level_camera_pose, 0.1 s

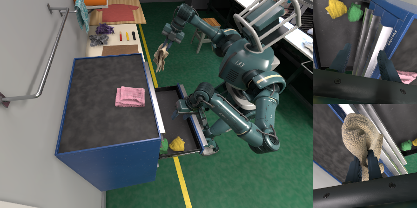R 69 508 798, -39 92 -5, 90 36 -25, 12. L 135 622 413, -27 96 11, -95 -25 -18, 52. Base. Camera 1639, 3 79 62, 100 -4 0
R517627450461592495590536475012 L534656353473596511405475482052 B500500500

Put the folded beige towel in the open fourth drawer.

R519630453463593498587534465008 L534656353473596510405475482052
